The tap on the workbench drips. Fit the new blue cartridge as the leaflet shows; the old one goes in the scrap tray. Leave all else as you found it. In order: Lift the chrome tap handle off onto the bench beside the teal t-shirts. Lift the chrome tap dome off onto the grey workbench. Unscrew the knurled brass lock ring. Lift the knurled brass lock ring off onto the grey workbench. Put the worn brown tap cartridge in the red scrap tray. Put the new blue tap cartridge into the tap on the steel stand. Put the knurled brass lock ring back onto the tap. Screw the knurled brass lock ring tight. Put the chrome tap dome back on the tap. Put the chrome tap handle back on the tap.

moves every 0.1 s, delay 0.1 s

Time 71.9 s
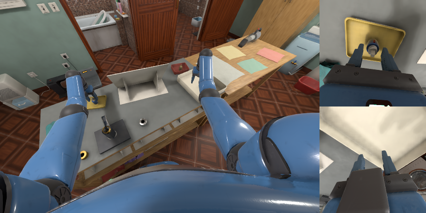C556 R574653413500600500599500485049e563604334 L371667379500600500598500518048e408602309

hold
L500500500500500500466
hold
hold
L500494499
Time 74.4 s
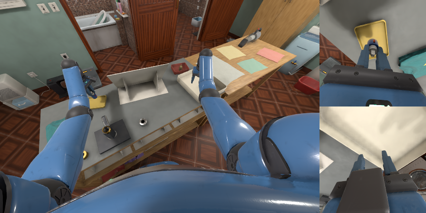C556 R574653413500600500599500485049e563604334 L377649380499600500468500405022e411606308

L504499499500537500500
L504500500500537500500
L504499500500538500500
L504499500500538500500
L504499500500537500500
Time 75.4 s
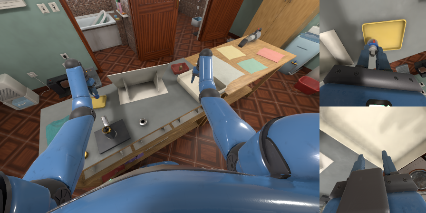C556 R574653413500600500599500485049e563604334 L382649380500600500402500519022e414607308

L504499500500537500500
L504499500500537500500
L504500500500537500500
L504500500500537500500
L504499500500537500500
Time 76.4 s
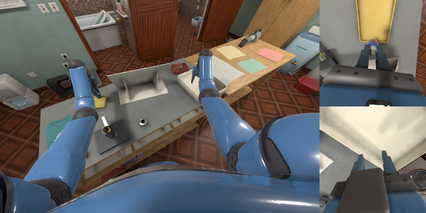C556 R574653413500600500599500485049e563604334 L386649380500600500506500600022e416609308

L504499500500537500500
L504500499500537500500
L504500499500537500500
L503499500500529500500
L501499500500514500500
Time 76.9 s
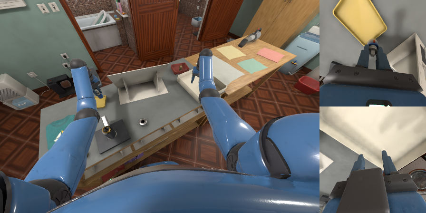C556 R574653413500600500599500485049e563604334 L388649380500600500569500573022e417610308

hold
L500500499
hold
R500498500 L500498500
R500494500e500494500 L500494500e500494501
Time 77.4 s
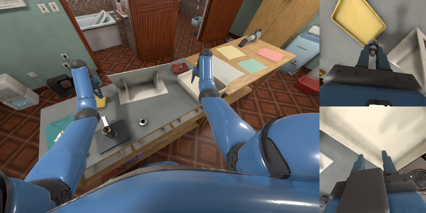C556 R574653413500600500599500485049e563604334 L389649380500600500573500568022e417610308

R500488500e500488500 L500488500e500488500
R500483500e500483500 L500483499e500483500
R500479499e500481500 L500479499e500480500
R500474499e500479500 L500474499e500478501
R500475499e500479500 L500474499e500478501
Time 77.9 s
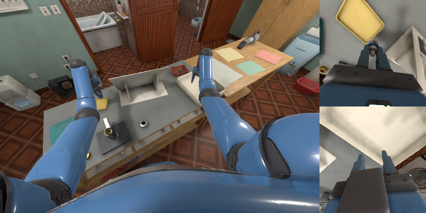C556 R574651413500600500599500485049e563604335 L389648380500600500573500568022e417610308

R500477500e500479500 L500476500e500478501
R500481500e500480500 L500480500e500479500
R500481500e500480500 L500481500e500480500
R500480499e500480500 L500480500e500480500
R500478499e500480500 L500478499e500479500
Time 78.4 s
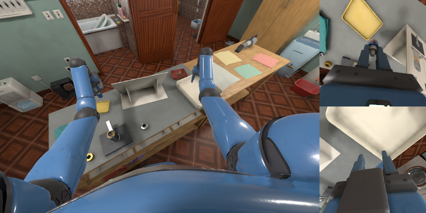C556 R574651413500600500599500485049e563605335 L389648380500600500573500568022e417611308

R501478499e500479500 L500478499e500479500
R501479500e500479500 L500479499e500479500
R500480500e500480500 L501480500e500479500
R500480500e500480500 L501480500e500479500
R500480500e500480500 L500479500e500479500
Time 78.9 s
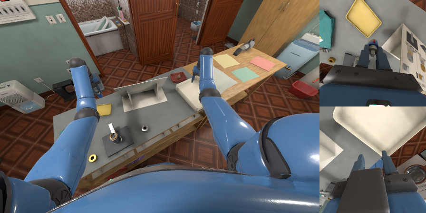C556 R574651413500600500599500485049e563605335 L389647380500600500573500568022e417611309

R500480499e500480500 L500479500e500479500
R500478499e500480500 L500478499e500479500
R500478499e500479500 L500479499e500479500
R500481500e500479500 L500482499e500479500
R500487500e500482499 L500486500e500482499
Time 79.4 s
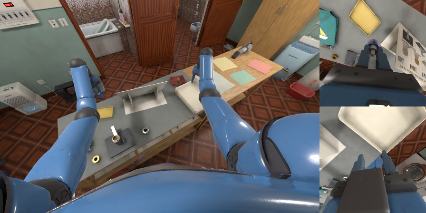C556 R574651413500600500599500485049e563605335 L389648380500600500573500568022e417611308

R500493500e500490500 L500492500e500490500
hold
hold
L500499500
hold
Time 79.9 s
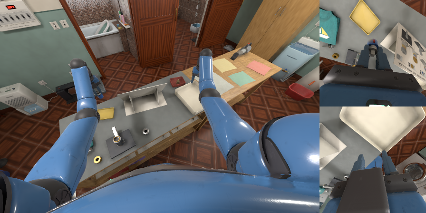C556 R574653413500600500599500485049e563604334 L389649380500600500573500568022e417610308

hold
B498502502
B492507511
B483515523
B474522533
B467527541
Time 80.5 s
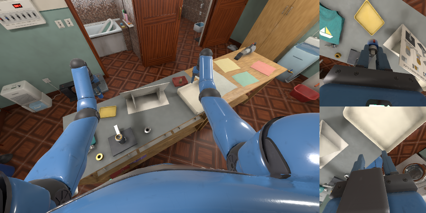C557 R573654412499600499599501485049e561604332 L388649380499600499573501568022e415610306

B462530547
B462531548
B465529545
B470524538
B478518529
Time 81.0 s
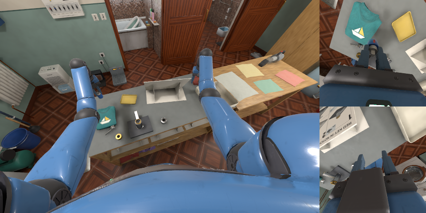C556 R574652414500600500599500485049e565604336 L389649381500600501573499568022e419610310

B487511517
hold
hold
hold
hold
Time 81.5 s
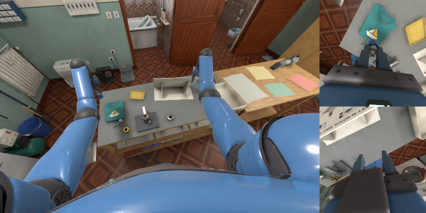C556 R574652413500600500599500485049e563604335 L389649381500600500573500568022e418610309

hold
hold
hold
hold
hold
